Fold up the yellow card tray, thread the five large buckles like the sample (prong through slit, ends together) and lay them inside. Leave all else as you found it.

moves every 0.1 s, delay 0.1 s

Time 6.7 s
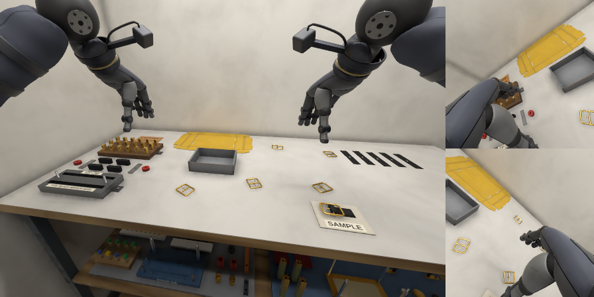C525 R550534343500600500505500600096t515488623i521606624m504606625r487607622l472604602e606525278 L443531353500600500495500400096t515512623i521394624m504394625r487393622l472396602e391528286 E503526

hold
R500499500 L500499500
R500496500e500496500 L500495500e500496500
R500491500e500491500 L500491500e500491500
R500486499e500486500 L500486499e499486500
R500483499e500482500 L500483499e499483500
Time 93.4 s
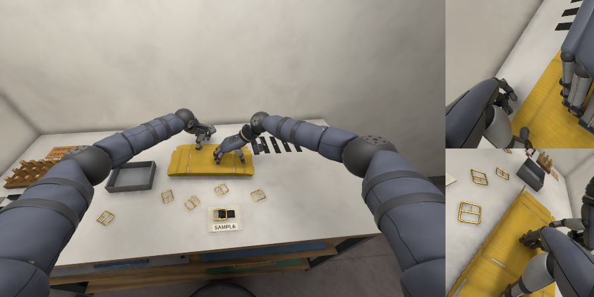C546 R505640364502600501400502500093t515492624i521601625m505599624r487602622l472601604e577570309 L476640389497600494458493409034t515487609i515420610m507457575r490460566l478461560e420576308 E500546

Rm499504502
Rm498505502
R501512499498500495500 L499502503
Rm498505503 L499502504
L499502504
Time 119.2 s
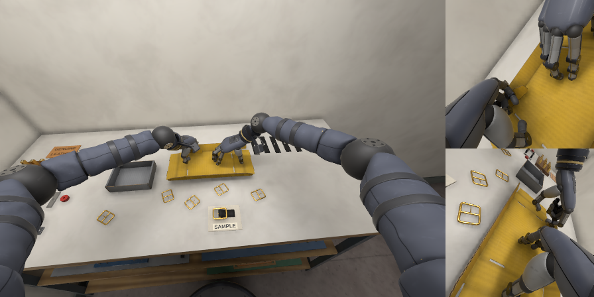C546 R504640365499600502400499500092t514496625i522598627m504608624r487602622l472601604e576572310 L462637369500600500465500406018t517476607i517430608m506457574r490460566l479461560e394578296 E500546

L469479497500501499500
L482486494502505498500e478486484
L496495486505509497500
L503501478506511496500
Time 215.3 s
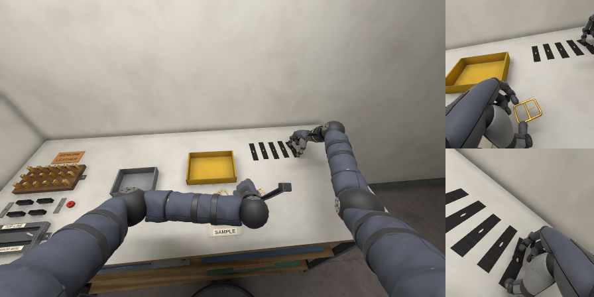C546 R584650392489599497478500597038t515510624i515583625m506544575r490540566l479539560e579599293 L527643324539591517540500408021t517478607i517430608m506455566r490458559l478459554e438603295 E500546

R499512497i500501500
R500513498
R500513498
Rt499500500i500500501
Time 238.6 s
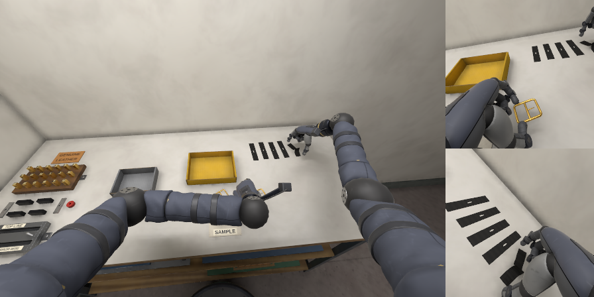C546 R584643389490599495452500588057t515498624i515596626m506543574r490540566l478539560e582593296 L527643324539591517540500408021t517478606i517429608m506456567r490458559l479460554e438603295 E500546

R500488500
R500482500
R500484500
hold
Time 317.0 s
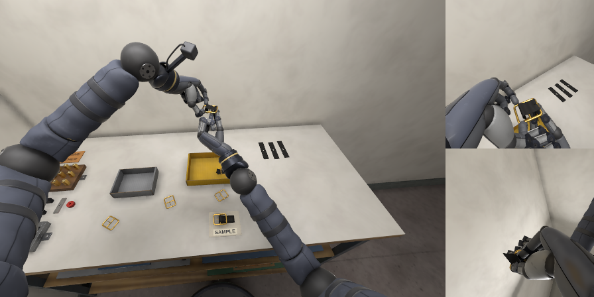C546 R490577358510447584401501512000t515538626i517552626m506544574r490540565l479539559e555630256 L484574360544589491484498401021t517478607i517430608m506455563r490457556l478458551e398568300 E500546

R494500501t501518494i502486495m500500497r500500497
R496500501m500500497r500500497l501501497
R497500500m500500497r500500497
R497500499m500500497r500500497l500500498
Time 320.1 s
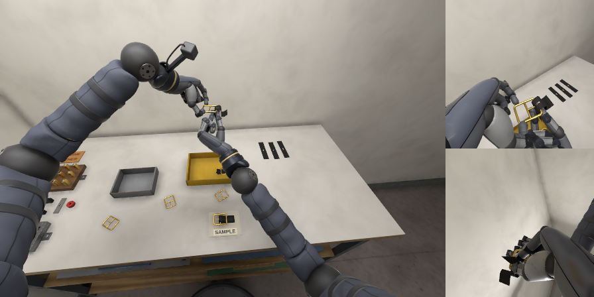C546 R490576358509447584401503512000t515538626i517551625m506545562r490543556l478542551e558629258 L484574360544589491484498401021t517478607i517430608m506455563r490457556l478458551e398568300 E500546

R494500500t501516495i502487495
R494500500
hold
R499500500t501517495
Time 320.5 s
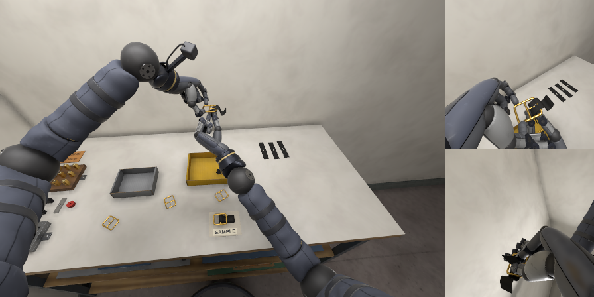C546 R488576358508446584401503512000t515538626i517551625m506545562r490543556l478542551e556630258 L484574360544589491484498401021t517478607i517430608m506455563r490457556l478458551e399568300 E500546

hold
Rt501518495i502487495
Ri503486495
R498499501t502518494
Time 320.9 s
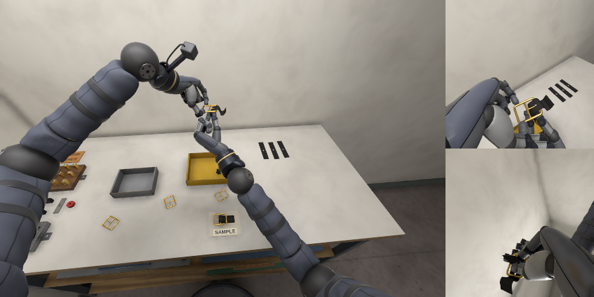C546 R488576358508446584401503512000t514538626i517551625m506545562r490543556l478542551e556630258 L484574360544589491484498401021t517478607i517430608m506455563r490457556l478458551e399568300 E500546

R497499501t502519494i502485494
R496500500
R496500500
Rt502516495i497488495
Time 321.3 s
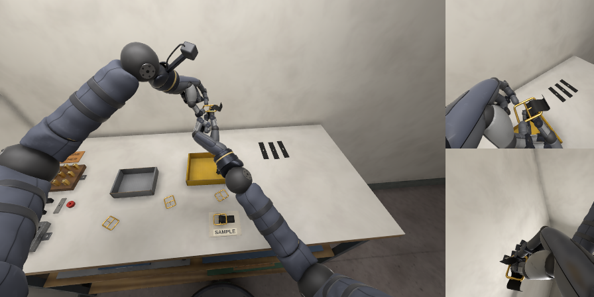C546 R486576358508447584401503512000t514539626i522550625m506545562r490543556l478542551e554629258 L484574360544589491484498401021t517478607i517430608m506455563r490457556l478458551e399568300 E500546

Rt502512497i497492497m500500501
Rr500499501l500500501
Ri502490497m500500502
hold
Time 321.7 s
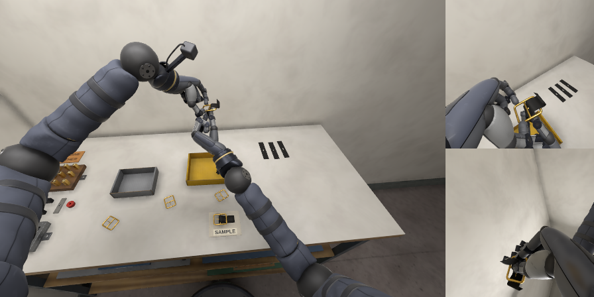C546 R486576358508446584401503512000t511539626i518551626m506545563r490543557l478542552e554629258 L484574360544589491484498401021t518478607i517430608m506455563r490457556l478458551e398568300 E500546

Rt505512496
hold
Rt505512496i501489496
hold
Rt505514496
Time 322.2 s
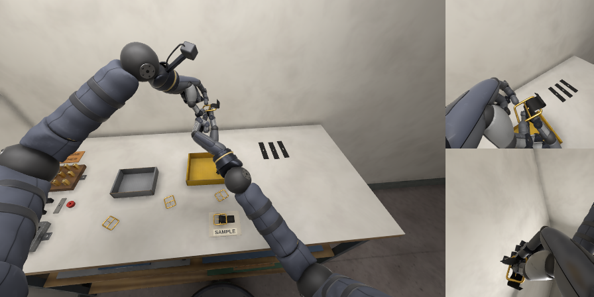C546 R486576358508446584401503512000t511539625i518550625m506545565r490542557l478542552e554629258 L484574360544589491484498401021t518478607i517430608m506455563r490457556l478458551e399568300 E500546

Ri501490496m500500499
Ri501489496r500501499
Rt505515496l501500499
Rm500500499
Rl500500499
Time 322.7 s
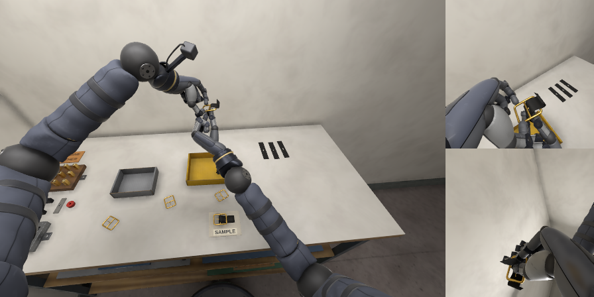C546 R486576358508446584401503512000t511539626i517550625m506545564r490543557l478542551e554629258 L484574360544589491484498401021t518478607i517430608m506455563r490457556l478458551e399568300 E500546

hold
Rt505516495i502488495
hold
Ri502487495
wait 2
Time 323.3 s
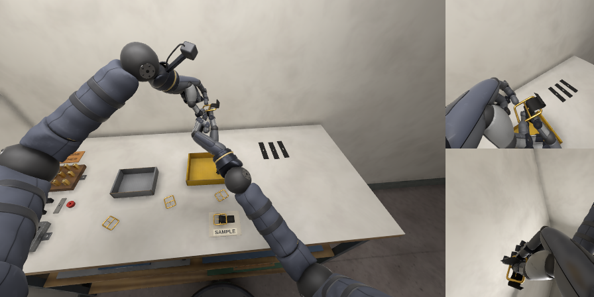C546 R486576358508446584401503512000t510540625i517551625m506545563r490543556l478542551e554629258 L484574360544589491484498401021t518478607i517430608m506455563r490457556l478458551e399568300 E500546

Rt505516495
Rt505517495
Ri503486495
hold
hold
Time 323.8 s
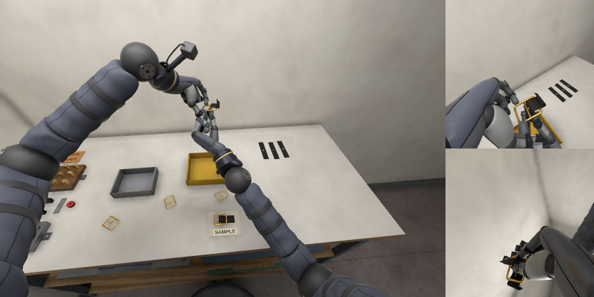C546 R486576358508446584401503512000t512539626i520549625m506545563r490543556l478542551e554629258 L484574360544589491484498401021t518478607i517430608m506455563r490457556l478458551e399568300 E500546

Rt504517495
hold
hold
hold
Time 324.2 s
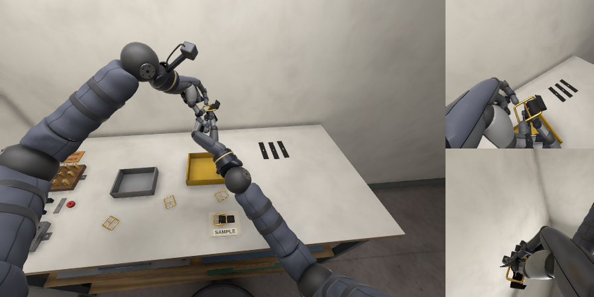C546 R486576358508446584401503512000t513540626i523548625m506545563r490543556l478542551e554629258 L484574360544589491484498401021t518478607i517430608m506455563r490457556l478458551e399568300 E500546

hold
Rt503508497i495495498m500499503r500499502l501500501
Rt503496499i494507500m500500506r500498506l501498506
Rt504489499i495516501m500499510l501498505
Rt505489499i496519501m500499508l500498506
R500500500i497512500r500500502
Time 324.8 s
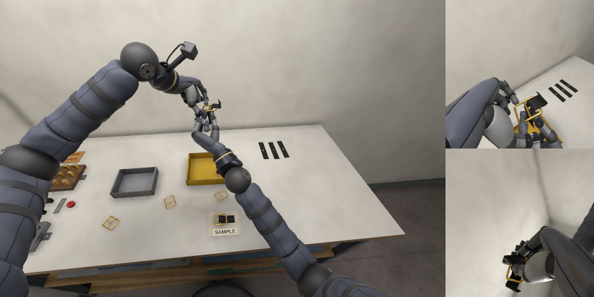C546 R486576358508446584401503512000t514536625i517555625m506544569r490541561l479540555e554629258 L484574360544589491484498401021t518478607i517430608m506455563r490457556l478458551e399568300 E500546

Rt500497500i499504500r500500502l500500502
Ri499501499r500500502l501500502
Ri500499500r500500502
R500502498
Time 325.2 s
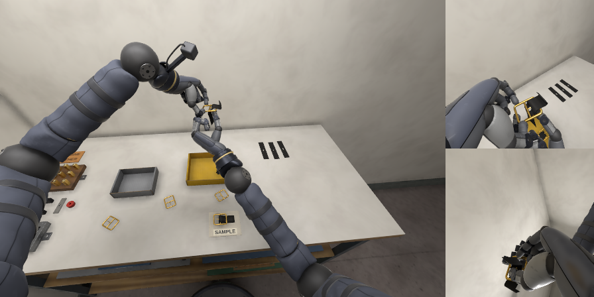C546 R486576358508446584401503512011t515528624i515566625m506543574r490541564l479539559e554629258 L484574360544589491484498401021t518478607i517430608m506455563r490457556l478458551e399568300 E500546

R500504496r500499501
R500506492i500499500r500499501
R500509486
R501513478
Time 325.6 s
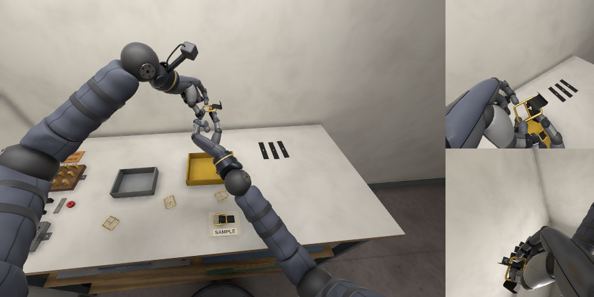C546 R486578356508447584401504512011t515529624i515565626m506543574r490540566l479539560e553630256 L484574360544589491484498401021t518478607i517430608m506455563r490457556l478458551e399568300 E500546

R505513475496500501500
R517504477486498504500
R526495483476496506500e571483533
R526489491471495506500e562474545
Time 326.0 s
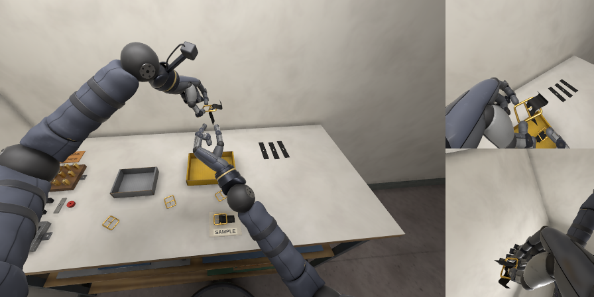C546 R490582347509455589401502511010t515529624i515565626m506543574r490540566l479539560e562632250 L484574360545589491484498401021t518478607i517430608m506455563r490457556l478458551e399568300 E500546

R521485497469495506500
R514481501470495506500
R511479503470495507500
R510479506470496507500
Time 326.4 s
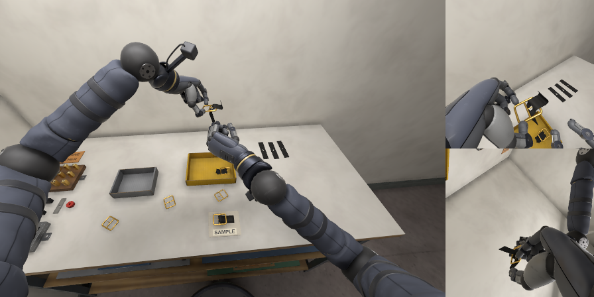C546 R498577345504497600400495504010t515529624i515565626m506543574r490540566l479539560e581619269 L484574360544589491484498401021t518478607i517430608m506455563r490457556l478458551e398568300 E500546

R510478508470496507500
R509478510470495507500
R506478510470495507500
R504478511470495507500
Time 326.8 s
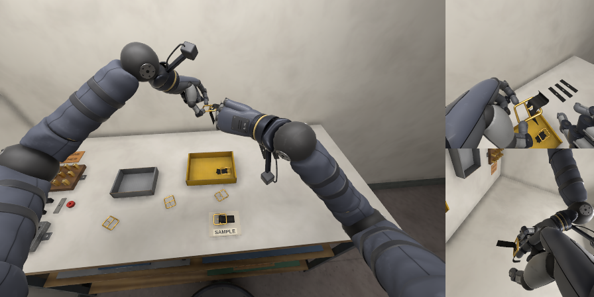C546 R502570348495540591401486501010t515529624i515565626m506543574r490540566l479539560e583604287 L484574360544589491484498401021t518478607i517430608m506455563r490457556l478458551e398568300 E500546

R503478512470495507500e486470528
R502479513470495507500
R500481513471495507500
R497483514471496507500
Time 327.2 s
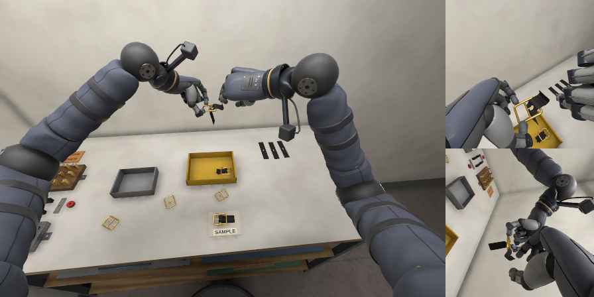C546 R504562353484575564403476503010t515529624i515565626m506543574r490540566l479539560e578590300 L484574360544589491484498401021t518478607i517430608m506455563r490457556l478458551e399568300 E500546

R495485515471496507500
R491489515471495506500
R488494513473495506500e488472512
R486500510478497505500e496476508
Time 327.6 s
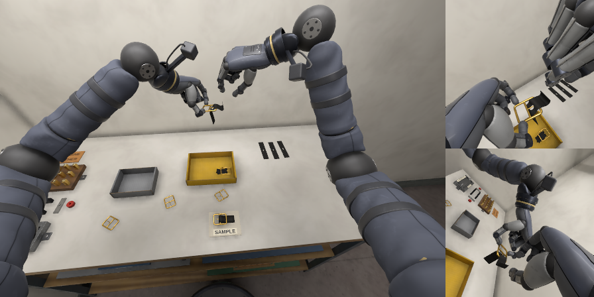C546 R501556358472593525405469508010t515529624i515565626m506543574r490540566l479539560e569578308 L484574360544589491484498401021t518478607i517430608m506455563r490457556l478458551e398568300 E500546

R489503507485499503500e498485504
R494503503493500502500e498494502
R498501501
hold
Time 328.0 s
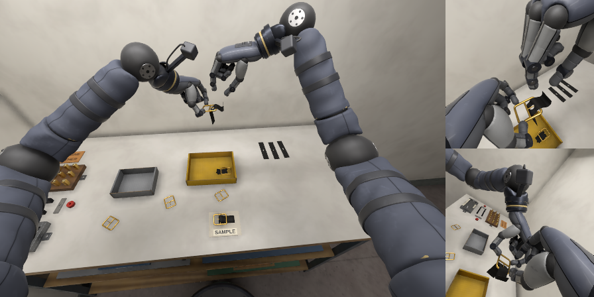C546 R496557360466594501407466512010t515529624i515565626m506543574r490540566l479539560e568571310 L484574360544589491484498401021t518478607i517430608m506455563r490457556l478458551e399568300 E500546

hold
hold
hold
hold
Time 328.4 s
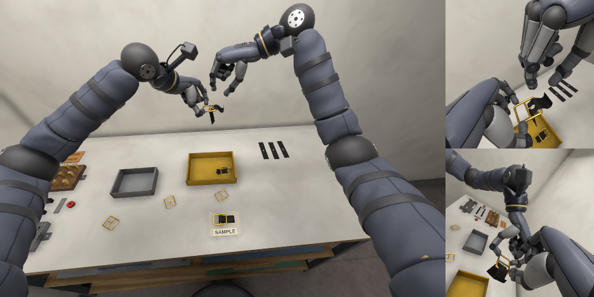C546 R496557360466594501407466513010t515529624i515565626m506543574r490540566l479539560e568571310 L484574360544589491484498401021t518478607i517430608m506455563r490457556l478458551e399568300 E500546

hold
hold
R501502499t500501500i500498500
R507511500498499496500t500503499i500497499l500500499
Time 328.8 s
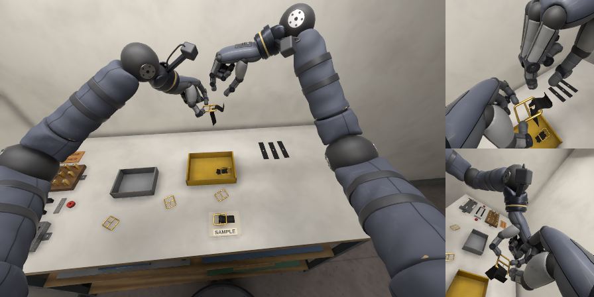C546 R496557360466594501407466513010t515529624i515565626m506543574r490540566l479539560e568571310 L484574360544589491484498401021t518478607i517430608m506455563r490457556l478458551e399568300 E500546

R512520500496499493500t500507498i501493498m500500498r500500498l500501498
R507521500497500495500t500501500i500498500m500500501r499500500l500501500
R500518499t500503499i500496499m500500499r500500499l500500499
R497513499t500506498i501493498m500500497r500500497l500500498
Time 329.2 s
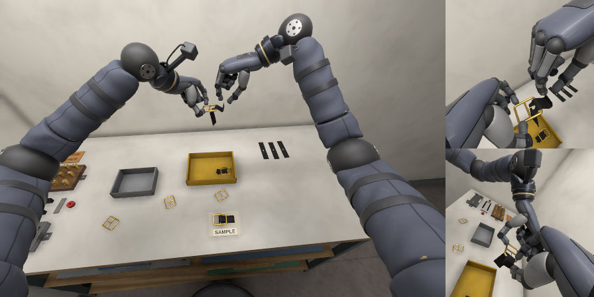C546 R499564360472596498405473513004t515533624i516560625m506543574r490540565l479539559e569572309 L484574360544589491484498401021t518478607i517430608m506455563r490457556l478458551e398568300 E500546

R497510499t500500501i500502501m500500501r500500501l500500501
R497507500t500498501i500502501m500500502l500500501
R498505500t500502500i500497500m500501500r500501500l501500500
Rt500498501i500502501m500500501r500500501l500500501
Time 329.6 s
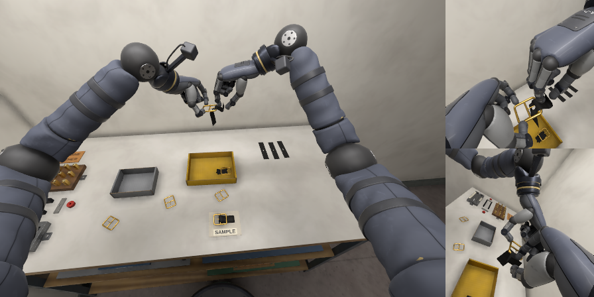C546 R498569359472596498405473513002t515534624i516559625m507543574r490540566l478539559e569576308 L484574360544589491484498401021t518478607i517430608m506455563r490457556l478458551e399568300 E500546

Ri499503501l500500501
hold
Rt500499500
Ri500502500
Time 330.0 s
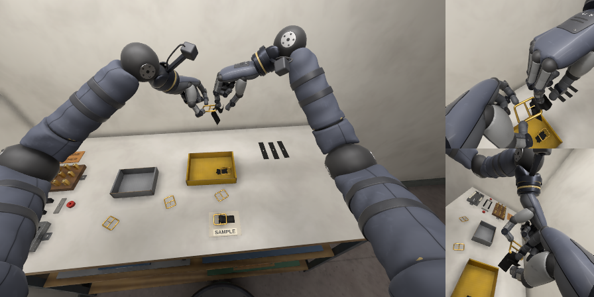C546 R498569359472596498405473513004t515532625i516560626m507543575r490540566l478539560e569576308 L484574360544589491484498401021t518478607i517430608m506455563r490457556l478458551e399568300 E500546

hold
Ri500502500
hold
hold
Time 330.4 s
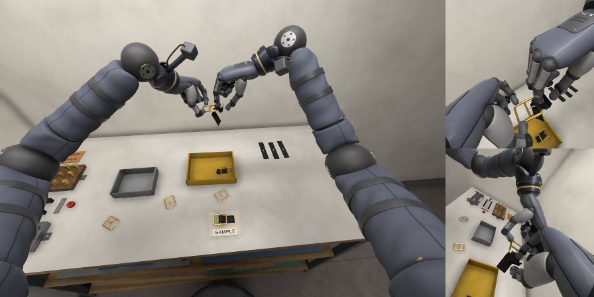C546 R498569359472596498405473513005t515532624i516561625m507543575r490540566l478539560e569576308 L484574360544589491484498401021t518478607i517430608m506455563r490457556l478458551e398568300 E500546

hold
Ri499500500
hold
hold
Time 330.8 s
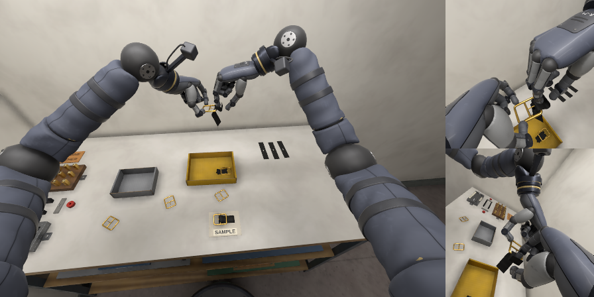C546 R498569359472596498405473513005t515532624i515561625m507543575r490540566l478539560e569576308 L484574360544589491484498401021t518478607i517430608m506455563r490457556l478458551e398568300 E500546

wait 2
Rt500503500i500497500
Rt500505500i501495500
hold
R500499500t500504500i501495500
Rt500504500i500495500
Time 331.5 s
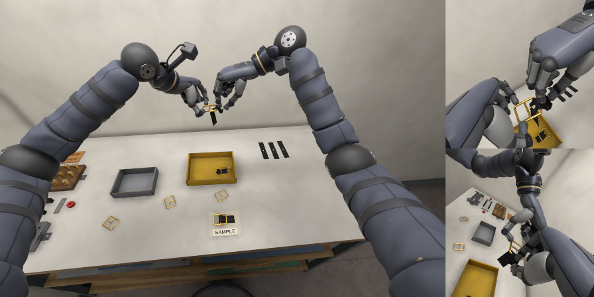C546 R498569359472596498405473513000t515537624i516557625m507543575r490540566l478539560e569576308 L484574360544589491484498401021t518478607i517430608m506455563r490457556l478458551e398568300 E500546

Rt500504500i500495500
Rt500504500i501495499
Rt500506500i501494498
Rt500507499i501494498
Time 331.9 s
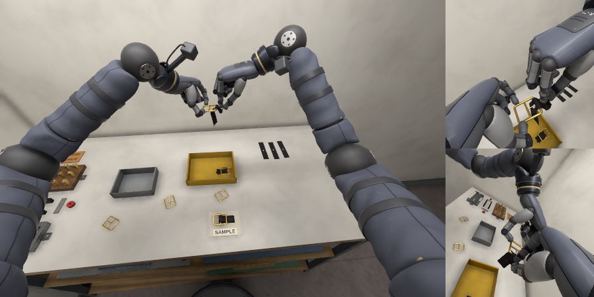C546 R498569359472596498405473513000t515539625i517553626m507543575r490540566l478539560e569576308 L484574360544589491484498401021t518478607i517430608m506455563r490457556l478458551e399568300 E500546

Rt500505499i500497499
Rt501507497i501494498m500500499r500500499l501500499
R499498500t501511496i502489497m500500497r500500497l501500497
R497496500t501514495i502486495
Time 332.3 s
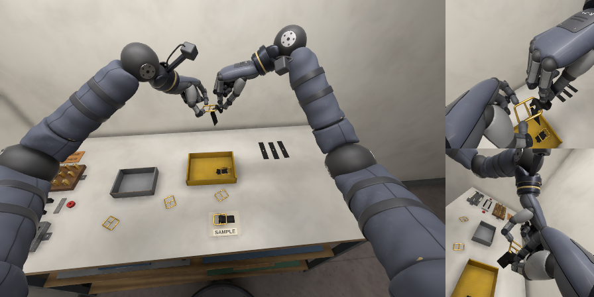C546 R498569359472596498405473513000t515540625i516553626m507543574r490540566l479539559e569576308 L484574360544589491484498401021t518478607i517430608m506455563r490457556l478458551e399568300 E500546

R494493501m500500497r500500497l501500497
R492491501500500501500m500500497r500500497l501500497
R489490501500500502500m500500497r500500497
R488491502500500503500m500500497r500500497l500500498
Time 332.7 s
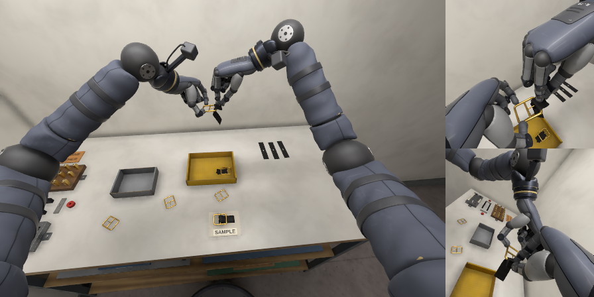C546 R495565360471596498405472513000t514540625i516552626m507543570r490540562l479539555e567574309 L484574360544589491484498401021t518478607i517430608m506455563r490457556l478458551e399568300 E500546

R492495501m500500497r500500497l500500498
R497498500t503514495m500500497l500500498
Rm500500497r500501498l500501498
Rm500500497
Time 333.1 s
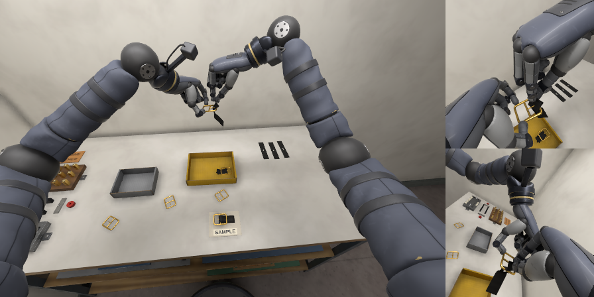C546 R492563360469595498406470513000t513541625i517551626m507543566r490540558l479540553e565572310 L484574360544589491484498401021t518478607i517430608m506455563r490457556l478458551e399568300 E500546

Rm500501498
Rr499501499l500501499
Rm500501499
Rm500501499r500501499l500501499 Lt501492498i502510496
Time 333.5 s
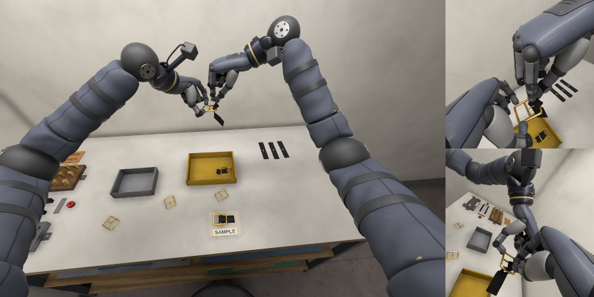C546 R492563360469595498406470513000t513541625i517551626m507544563r490541557l478541551e565572310 L484574360544589491484498401021t518478607i517430608m506455563r490457556l478458551e399568300 E500546

Rr500502499
hold
hold
hold
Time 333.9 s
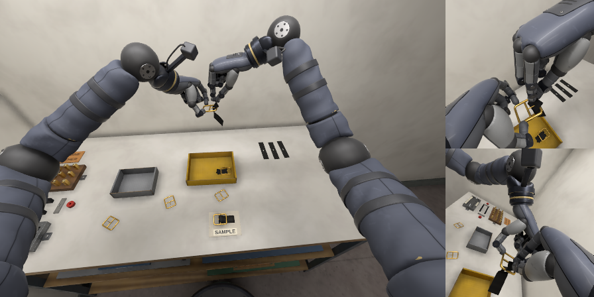C546 R492563360469595498406470513000t513541625i517551626m507545563r490543556l478542551e565572310 L484574360544589491484498401021t518478607i517430608m506455563r490457556l478458551e398568300 E500546

hold
hold
hold
R498498500500500501500t503513496i502489496
R495495501500500502500t503512496i502490496
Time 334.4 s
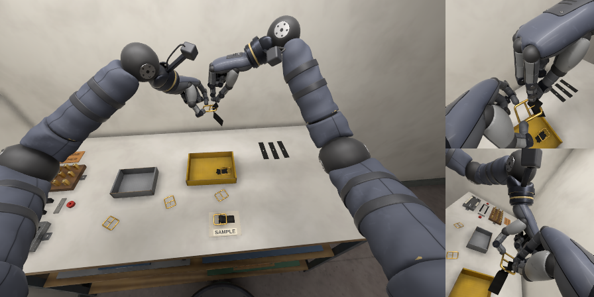C546 R492563360469595498406470513000t513541625i517551626m507545563r490543556l478542551e565572310 L484574360544589491484498401021t518478607i517430608m506455563r490457556l478458551e398568300 E500546

R493494501501500502500t502511497i501491497
R493495501501500502500t502510497i501492497
R495497500t502509497m500500501l500500501
Rr500500501
